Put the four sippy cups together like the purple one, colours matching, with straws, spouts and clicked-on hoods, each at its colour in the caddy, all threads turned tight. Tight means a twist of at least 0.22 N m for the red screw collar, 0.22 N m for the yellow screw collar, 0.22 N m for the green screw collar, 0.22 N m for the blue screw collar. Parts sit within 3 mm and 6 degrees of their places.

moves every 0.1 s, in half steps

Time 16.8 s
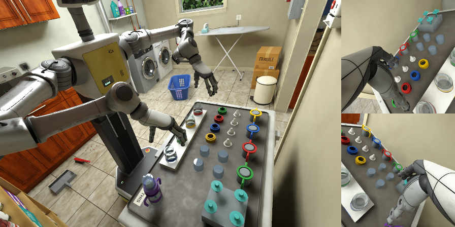C537 R479607351499600500599501488104t509490633i525612635m507613635r489613631e380547304 L527607434500600500439500579103t509510633i525388635m507387635r489387631e515548544

hold
hold
R523508505500502500500 L520510498500496500500
R550520510498506499500 L547522496500492500500
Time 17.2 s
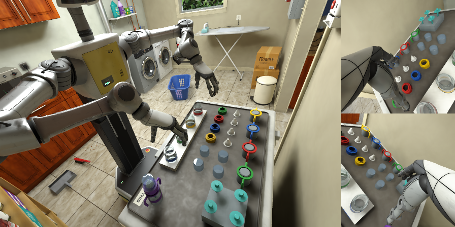C537 R482608352500600500599501487104t509490633i525612635m507613635r489613631e382548305 L529609434500600500438500578103t509510633i525388635m507387635r489387631e515548543

R580532515498510499500 L575536493500488500500
R597538518501512498500t500501500i500498500m500498500r500498500 L590544492500484500500t500498500i500502500m500502500r500502500
R602540518501512498500t501505501i500495501m500495500r500495500 L595546491500484500500t501495501i500505501m500505500r500505500
R601540520499512497500t501508500i500492500m500492500r500492500e598542540 L595546491499484497500t501492500i500508500m500508500r500508500
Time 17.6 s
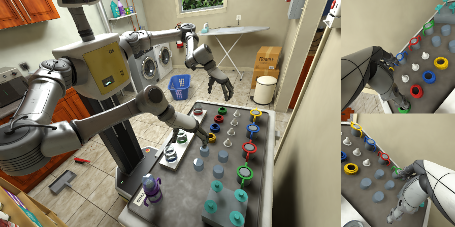C537 R503617355499600501598501479099t509494634i525608636m506609635r489609631e400558309 L548618431499600500430499571098t509506634i525392636m506391635r489391631e517554538

R598538521498512499500t502510500i500491500m500490500r500490500e595538545 L592544491499484497500t501491500i500509500m500510500r500510500
R599538519498512499500t502510500i500490500m500489500r500490500e595536552 L592544491499482497500t502490500i500510500m500511500r500510500
R602540518499512497500t500502500i500499500m500499500r500494500e589538558 L595546491499482497500t500498500i500501500m500501500
R602540518498512496500t500508501i500496500m500498500r500495500e589534565 L595546491499484497500t500492500i500504500m500502500r500505500
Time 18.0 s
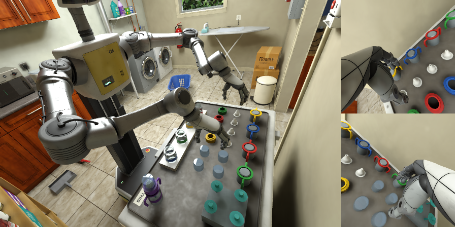C537 R524626359499600501596501471081t511503634i525600636m506601635r489599631e420565320 L569628429499600500422499562081t511497634i525400636m506400635r489402631e520560530

R602540518498512496500t500503500i500498500m500497500r500498500 L595546491499484497500t500497500i500502500m500503500r500502500
R600538517499512497500t501503500i500496500m500495500r500498500 L595546491499482497500i500504500m500505500r500502500e510532431
R600538517499512497500t500502500m500499500 L595544491499482497500t500496500m500501500e508532423
R600538517499512497500t500510500i500494500m500498500 L592540489500484496500t500488500i500506500m500502500e505532416
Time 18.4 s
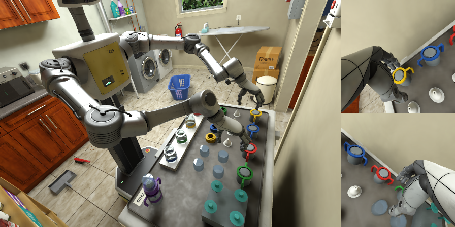C537 R546634362499600500593501463072t512508634i525595636m506597635r489596631e438570335 L589639427498600500415499552071t512491634i525405636m506403635r489404631e521566517

R600540517498514496500t500501500i500501500m500499500 L574536492500486496500t500499500i500500499m500501500e504528422
R597538518498512496500t500497500i500501500 L554526493499488497500t499504500i500499500e498526435
R580530515498510496500 L528510496e498518458
R559518511499508494500
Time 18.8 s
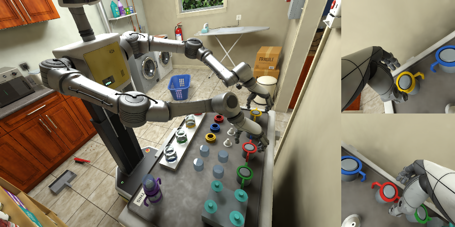C537 R565643366499600500589502455072t511507634i525595636m506596635r489596631e454574360 L599644426499600500412499547071t512492634i525405635m506404635r489404631e522570506

R527508505499506494500
hold
R495496497 L495496497501500498500
R495498497
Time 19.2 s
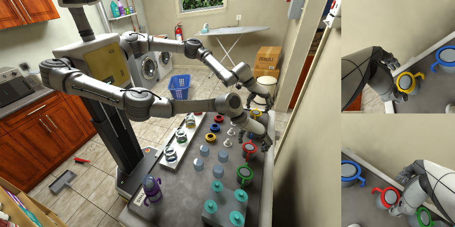C537 R568643366500600500589500454072t511507634i525595636m506596635r489596631e457575368 L599643426500600500412500547072t511493634i525405636m506404635r489404631e522571506

R496498500500500500500
hold
hold
hold
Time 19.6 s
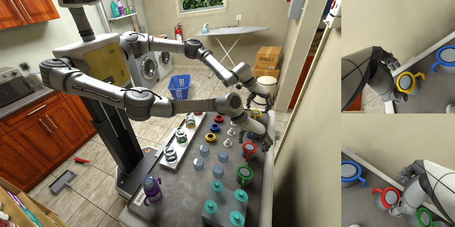C537 R568643366500600500589500454072t511507634i525595636m506596635r489596631e457575368 L599644426500600500412500547072t511493634i525405636m506404635r489404631e522571506

L496496500
R491498499 L496496500
R489496498 L494494499
R489496498
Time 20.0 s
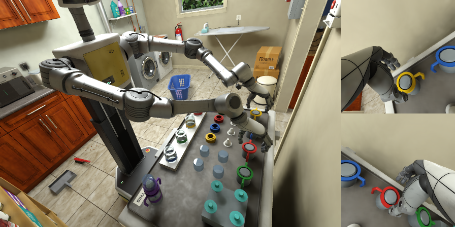C537 R568643366500600500589500454072t511507634i525595636m506596635r489596631e457575367 L599643426500600500412500547072t511493634i525405636m506404635r489404631e522570506

hold
hold
hold
R490510501
R487522502
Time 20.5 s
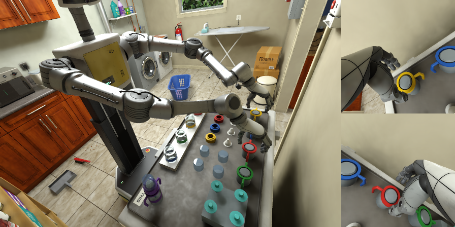C537 R567645366500600500589500454072t511507634i525595636m506596635r489596631e456575367 L599643426500600500412500547072t511493634i525405636m506404635r489404631e522570506

R488528500
R493526500i500499500m500498500r500498500
R494518501t501504500i500496500m500495500r500495500
R493508500t501507500i500492500m500492500r500492500
